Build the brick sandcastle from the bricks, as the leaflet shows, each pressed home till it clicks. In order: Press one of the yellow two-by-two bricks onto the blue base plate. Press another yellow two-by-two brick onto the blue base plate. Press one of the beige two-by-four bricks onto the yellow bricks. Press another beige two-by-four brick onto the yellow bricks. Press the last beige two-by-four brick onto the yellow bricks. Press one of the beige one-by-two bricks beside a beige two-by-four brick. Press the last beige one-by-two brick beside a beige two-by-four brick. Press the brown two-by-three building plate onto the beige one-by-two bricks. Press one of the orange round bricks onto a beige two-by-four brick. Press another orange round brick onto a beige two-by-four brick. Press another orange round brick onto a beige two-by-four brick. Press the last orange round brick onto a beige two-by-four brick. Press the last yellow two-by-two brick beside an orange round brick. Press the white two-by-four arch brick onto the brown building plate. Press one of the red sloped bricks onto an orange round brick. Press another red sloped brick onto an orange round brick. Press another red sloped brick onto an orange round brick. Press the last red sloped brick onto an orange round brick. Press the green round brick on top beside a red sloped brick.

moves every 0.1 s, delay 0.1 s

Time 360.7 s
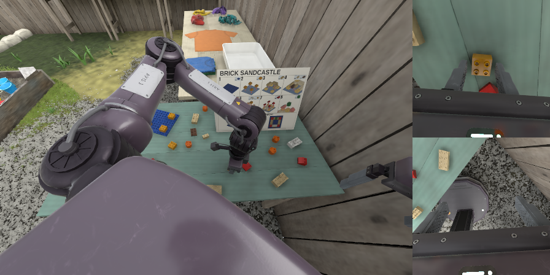C556 R593586263500600500578500437110e604505190 L527647308500600500525500597045e469549343 E539555

hold
hold
L499499499
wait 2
L499500500500500500460
L499500500500500500460
L499499499500500500460
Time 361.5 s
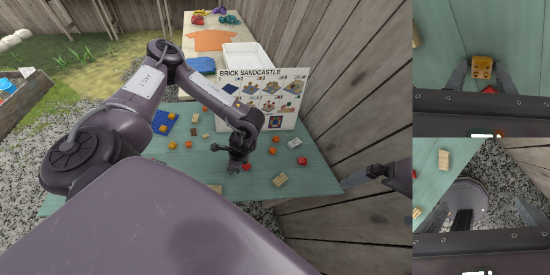C556 R593586263500600500578500437110e604505190 L527648308500600500525500597045e469550343 E539555

hold
L500499499500500500465
hold
L499497500
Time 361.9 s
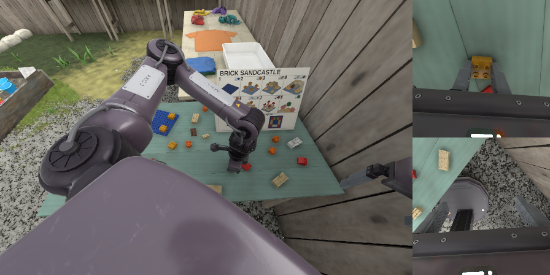C556 R593586263500600500578500437110e604505190 L527648308500600500525500597030e469550343 E539555

L499492500
L493486504
L483481513
L470481524500501500500
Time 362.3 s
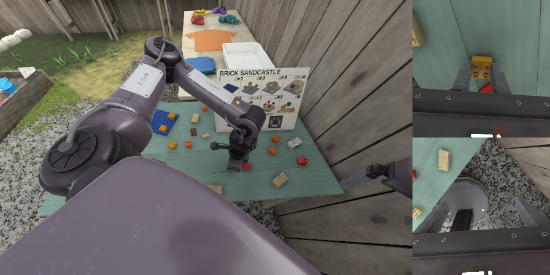C556 R593586263500600500578500437110e604505190 L526645309500600500525500597030e467548343 E539555

L457484535e440489499
L449488541500501500500e434492492
L448491542
L449493541500501500500
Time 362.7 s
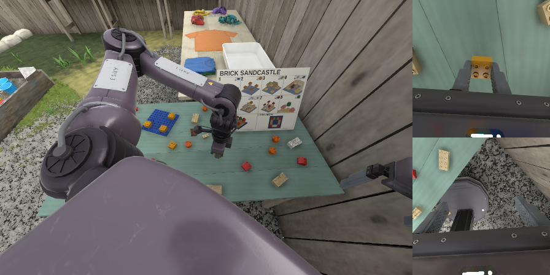C556 R593586263500600500578500437110e604505189 L509638323500600500526500596030e442544342 E539555

L449494542
L449496542500501501500
L449497541
L449498541501501501500
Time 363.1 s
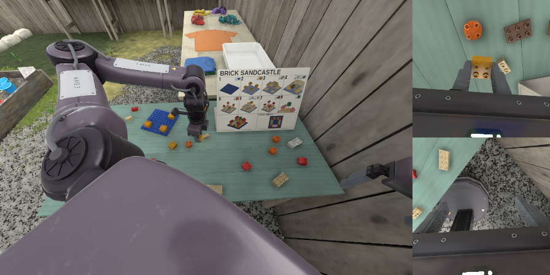C556 R593586263500600500578500437110e604505190 L487635342501600499528500596030e417547332 E539555

L449499542
L450500542501501500500
L450501542
L450503541501502501500
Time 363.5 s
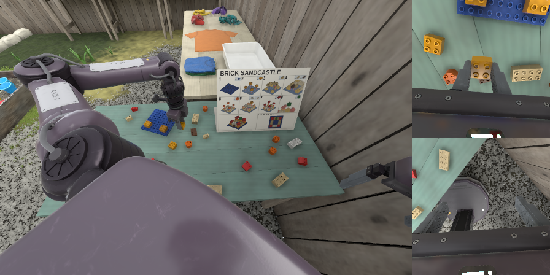C556 R593586263500600500578500437110e605505190 L464635361501600500529500596030e404551321 E539555

L450504541
L450505542
L450507542500501500500
L456511538
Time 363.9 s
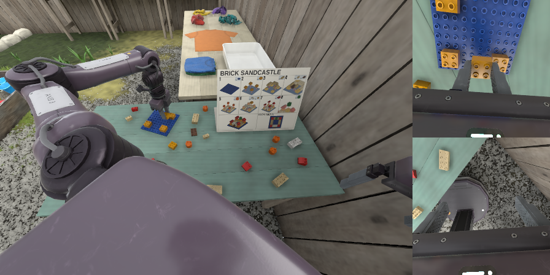C556 R593586263500600500578500437110e605505190 L441637379500600499530500595030e402552319 E539555

L467516529501501501500e515496515
L481513518e512497512
L493505508e507498507
Le503499503
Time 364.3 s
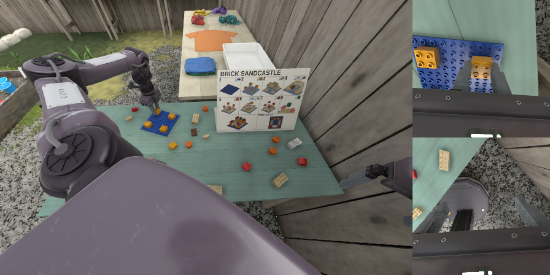C556 R593586263500600500578500437110e605505189 L426644391500600499531501595030e408551324 E539555

hold
hold
hold
hold
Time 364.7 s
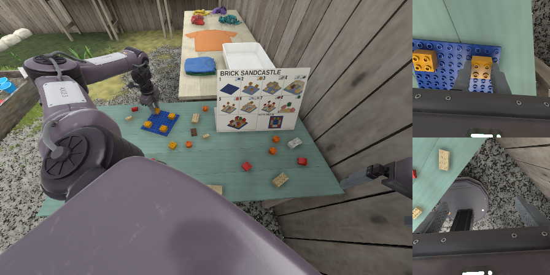C556 R593586263500600500578500437110e605505189 L426644392500600500532500595030e408551325 E539555

hold
L502499498
hold
hold
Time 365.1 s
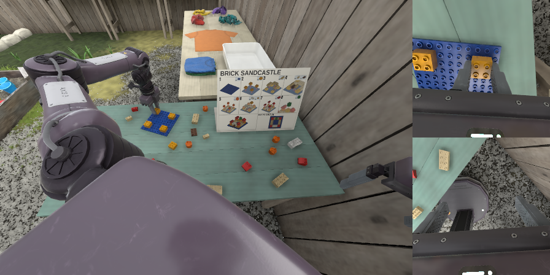C556 R593586263500600500578500437110e605505189 L426644392500600500532500595030e408551325 E539555

hold
L500501499
L500503499
L500504499
L500504498
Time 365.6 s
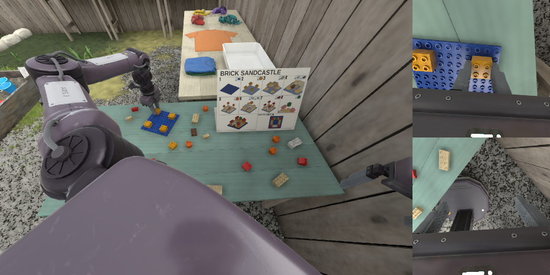C556 R593586263500600500578500437110e605505189 L426645392500600500532500595030e408551325 E539555

L500505498
L500507498
L500510498
L500511498500501500500
